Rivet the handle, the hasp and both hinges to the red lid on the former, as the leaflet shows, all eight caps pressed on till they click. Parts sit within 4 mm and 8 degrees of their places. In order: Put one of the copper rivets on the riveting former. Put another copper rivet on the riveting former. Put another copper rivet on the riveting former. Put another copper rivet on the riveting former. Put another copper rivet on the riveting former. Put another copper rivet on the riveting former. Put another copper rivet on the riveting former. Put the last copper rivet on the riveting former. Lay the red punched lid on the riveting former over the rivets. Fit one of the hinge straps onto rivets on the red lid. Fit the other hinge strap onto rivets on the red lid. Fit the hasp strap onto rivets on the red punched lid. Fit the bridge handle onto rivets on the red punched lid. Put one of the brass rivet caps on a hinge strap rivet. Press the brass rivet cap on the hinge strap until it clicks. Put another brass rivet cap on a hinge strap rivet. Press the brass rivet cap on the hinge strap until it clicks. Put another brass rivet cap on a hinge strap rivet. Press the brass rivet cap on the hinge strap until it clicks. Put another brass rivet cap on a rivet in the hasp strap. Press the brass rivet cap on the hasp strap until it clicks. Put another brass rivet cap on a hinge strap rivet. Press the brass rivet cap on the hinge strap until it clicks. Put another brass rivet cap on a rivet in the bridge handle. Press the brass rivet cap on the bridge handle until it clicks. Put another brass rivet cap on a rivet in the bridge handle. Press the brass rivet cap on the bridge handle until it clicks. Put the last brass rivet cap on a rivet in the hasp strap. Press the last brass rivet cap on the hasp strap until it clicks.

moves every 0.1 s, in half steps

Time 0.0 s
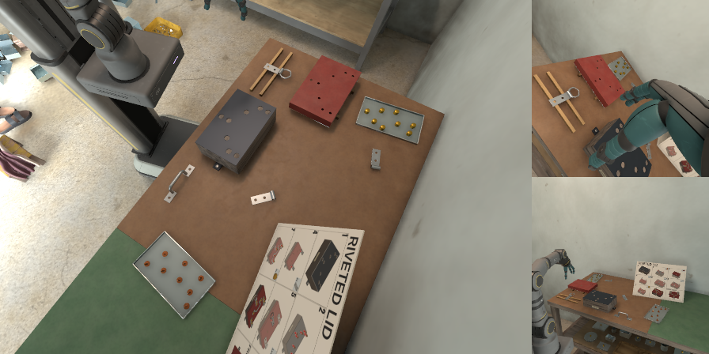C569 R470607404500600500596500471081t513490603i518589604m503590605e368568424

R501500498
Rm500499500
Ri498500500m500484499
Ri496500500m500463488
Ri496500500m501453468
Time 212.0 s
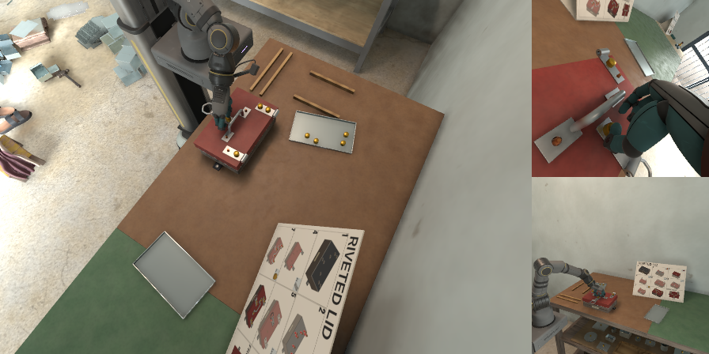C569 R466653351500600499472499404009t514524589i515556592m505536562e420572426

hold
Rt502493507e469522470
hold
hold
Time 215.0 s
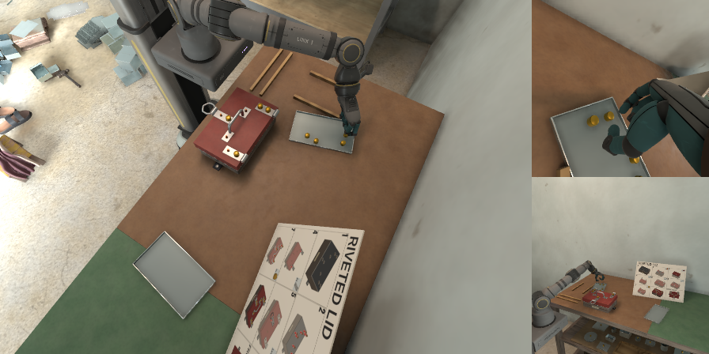C569 R557664351500600498523498403012t514522591i514557592m506536562e473610398

R516566498
hold
hold
hold
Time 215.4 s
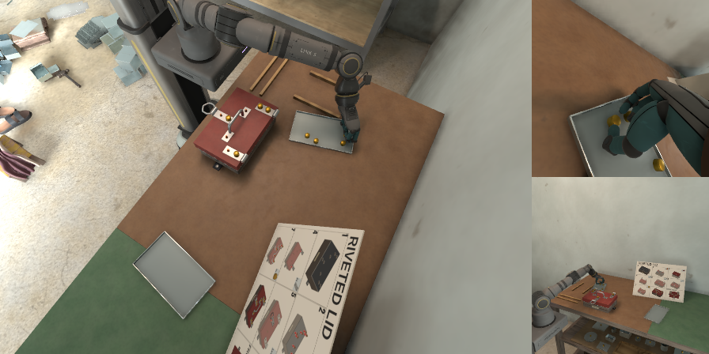C569 R559672351500600498523498403012t514522591i514557592m506536562e475614398

hold
hold
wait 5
R498498499502498501500
hold
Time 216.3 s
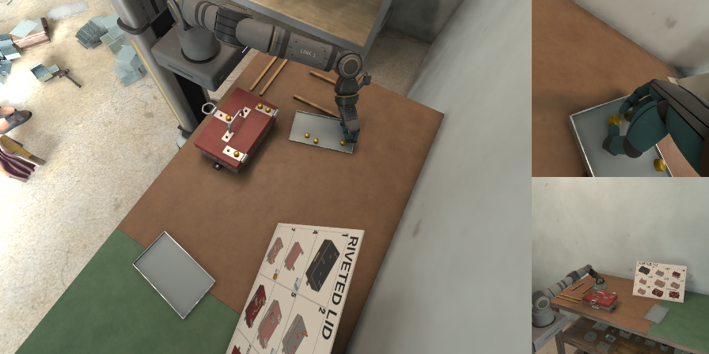C569 R559672351500600498524498403012t514522591i514557592m506536562e475614398

R498504499
R500512500t500503500i500497500
R500514500t500502499i500498499
R500512500t501505498i501496498m500500499
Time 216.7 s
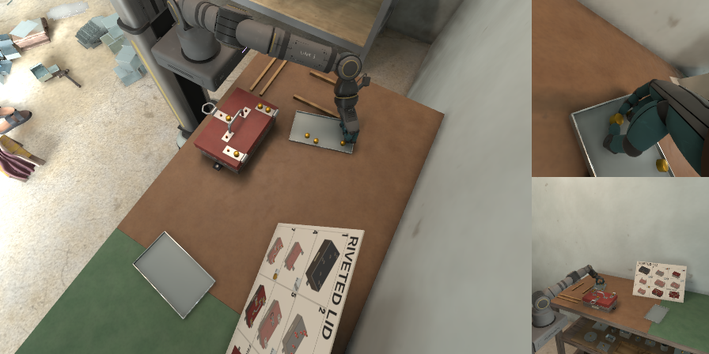C569 R559674351500600498524498403009t514524590i515555591m506536562e475614397

Rt500504500i500496500m499500500
Rt500501499i500498499
Rt500503498i501495498m500500498
Rt501506496i502493496
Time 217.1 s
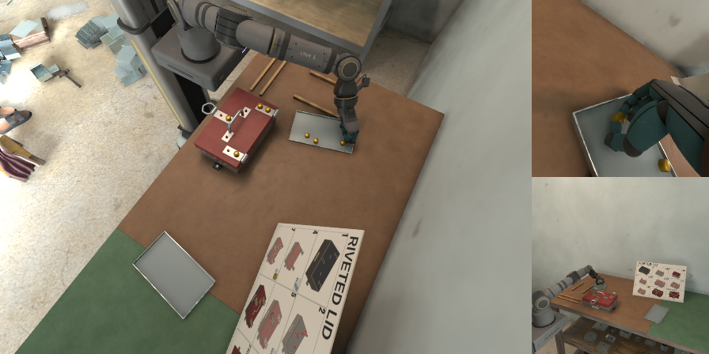C569 R559675351500600498524498403004t515527589i515551590m505536561e475615397

Rt501506497i501494497m500500497
Rt501507498i501493498m500500497
hold
Rt500507498i501492497m500500497
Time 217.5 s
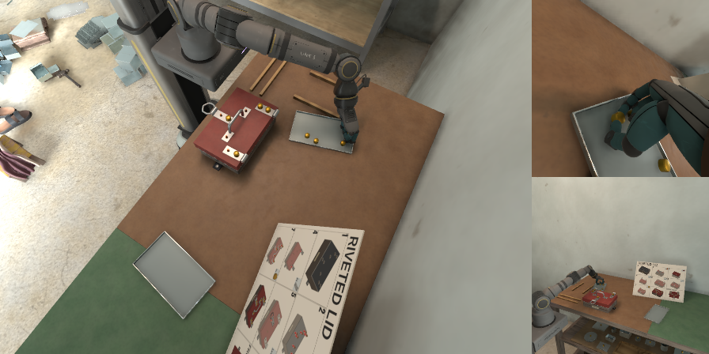C569 R559674351500600498524498403004t515527589i515551591m505536558e475615397

R498496499t500508497
R494476498m500500497
R484452496500504500500t500506498i501493497
R453432488500516500500t500505498i501494497m500500498e462456492
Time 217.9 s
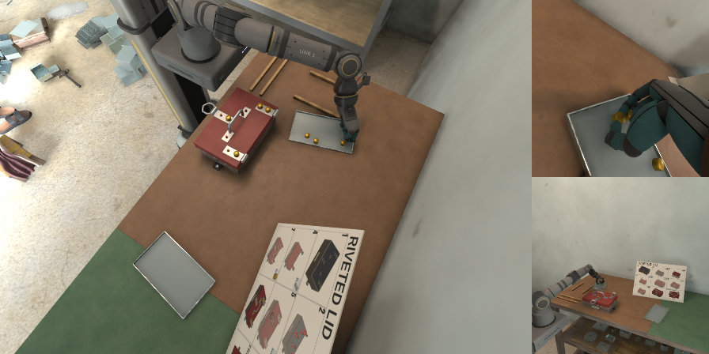C569 R558672351500600499524499403004t515528590i515551591m505536555e474613397

R417422480500528500500i501495498m500501498e441440485
R385424474500538500500t500504499i501496498e423432483
R370426470500544500500t500503499m500501499
R362428469500546500500m500501500
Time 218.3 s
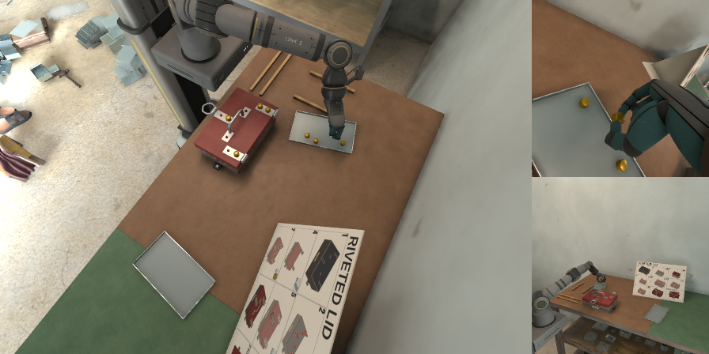C569 R542660347501600498506498400004t515527590i515551591m505537553e465604395

R360432468501546503500t500502499i500497499m500500501
R355438469501548503500
R353444468501550503500m500500502
R350452467502550501500e421450516
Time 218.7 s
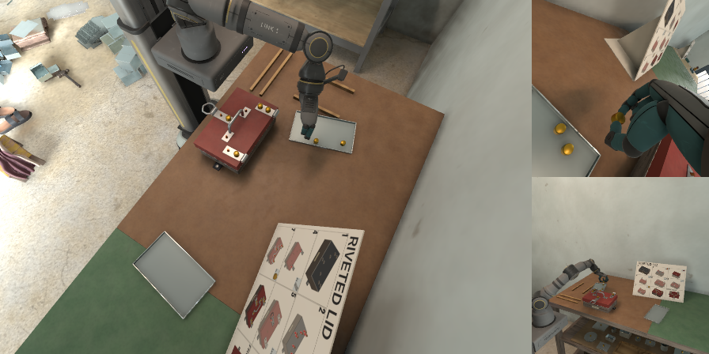C569 R521651342500600498481498402005t515527590i515551591m505538554e452594396

R348460466502550501500m500500501e424458518
R346472465502552501500e426464518
R344482464501552503500m500499501e433470519
R343490466501552503500
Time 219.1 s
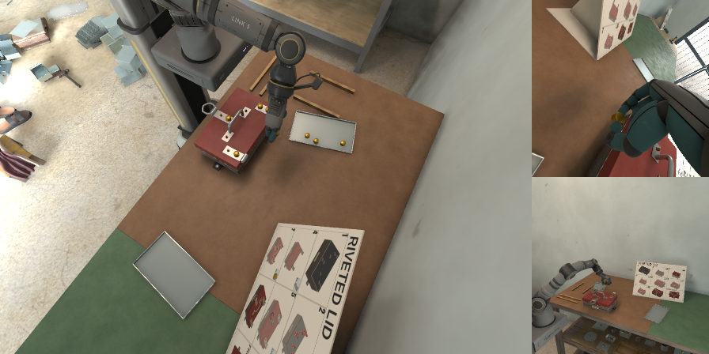C569 R499646336500600499457499410004t515527590i515551591m505537555e441588399

R343498466501552503500
R346502465500552500500
R354508466500550500500
R384520474500540500500e462498504
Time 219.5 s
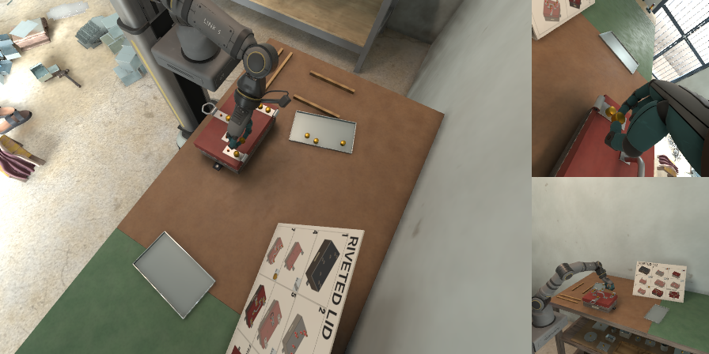C569 R476647331499600499435499424004t515527590i515551591m505537556e433585401

R417532482499528502500
R454534491
R478526496
hold
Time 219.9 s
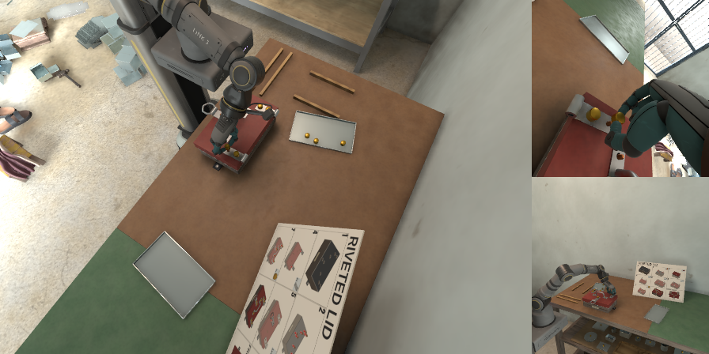C569 R468651329499600499428498430004t515527590i515551591m505537556e430585401

R498508499
hold
hold
hold
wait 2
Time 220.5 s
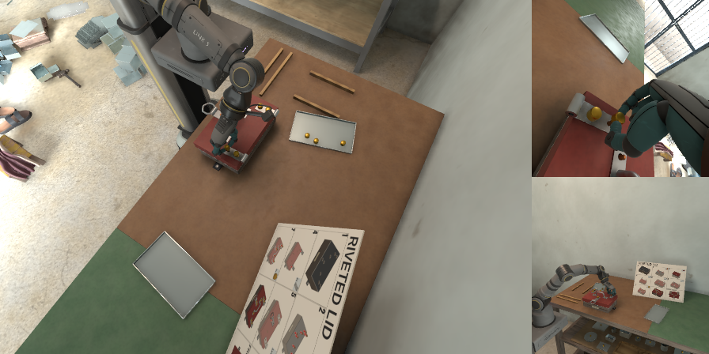C569 R468652329498600499428498430004t515527590i515551591m505537556e430586401

hold
hold
R502498501
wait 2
R502506501
R500512500
R500518500
R500520500t501502500i501498499
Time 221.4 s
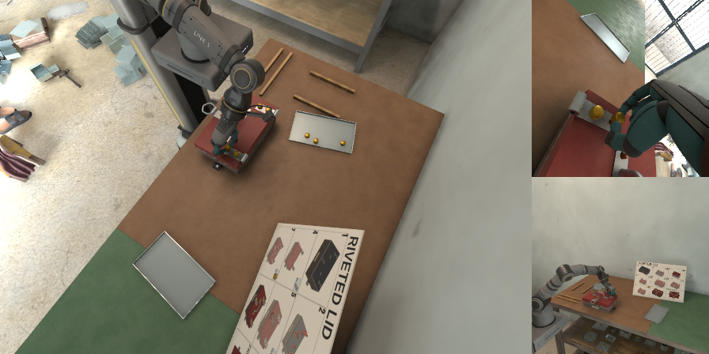C569 R468653329498600499428498430004t515527590i515551591m505537556e430586400

R500516500t500501500i500499500
R500512500t500499500i500501500
hold
Rt500498500i500502500
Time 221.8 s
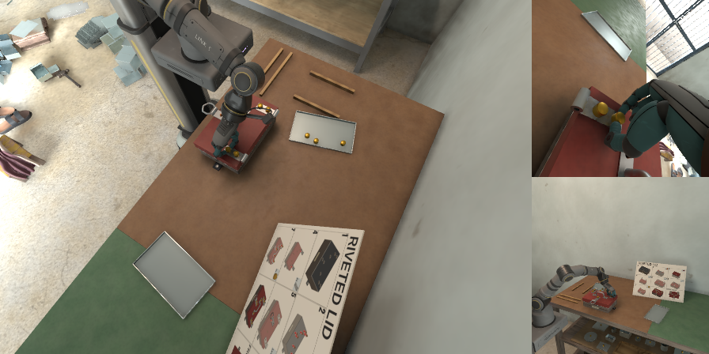C569 R468655329498600499428498430006t515526590i515552591m505537556e430586400

Rt500497501i500503500
Rt500497500
Rt499499500i499502500
Rt500500499i499502500
R501496498
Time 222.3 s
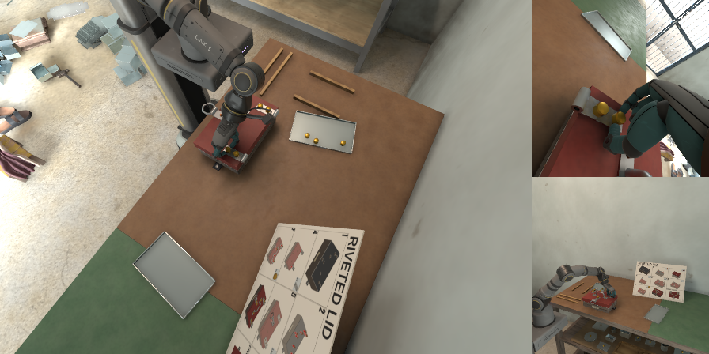C569 R468656329498600499428498430010t514523590i515555591m505537556e430586400

R501484498
R499470497m500500502
R491468490t500500501m500500504
R481478482501502498500m500500505
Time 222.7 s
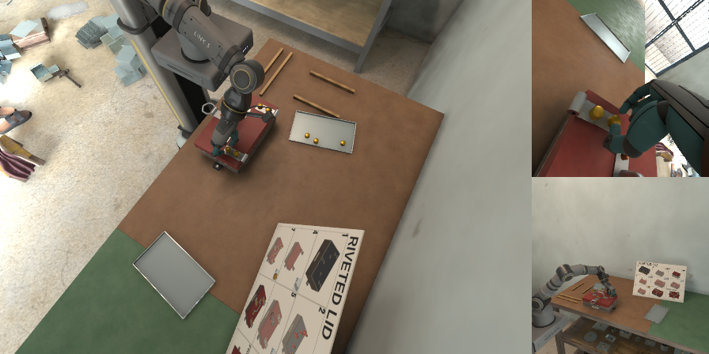C569 R468652329498600499428498430010t514524590i514556591m505536558e430585401

R484498481m500500504
R488514487e491512490
R498524495
R502526501m500500501
